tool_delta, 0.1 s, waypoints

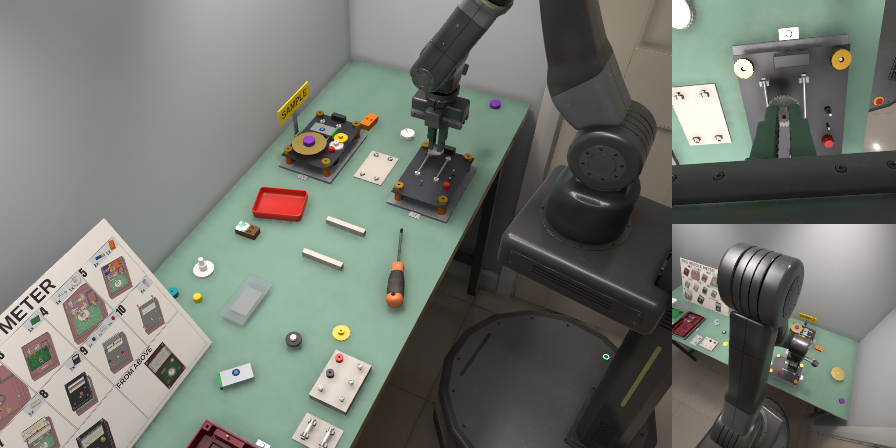R 178 856 1023, 0 100 0, 88 0 -48, 9. Base. Camera 947, -4 73 68, 100 5 0

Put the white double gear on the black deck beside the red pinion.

R459550510499500499498 B500500500
